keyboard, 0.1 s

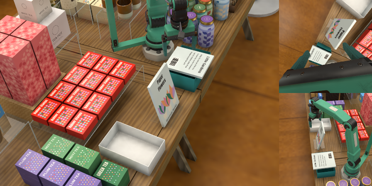R 92 994 1203, 0 100 -1, -97 0 -23, 110. Camera 1350, -5 72 70, 100 7 0

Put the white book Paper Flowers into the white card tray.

> a7 f8 s1 k1 e5
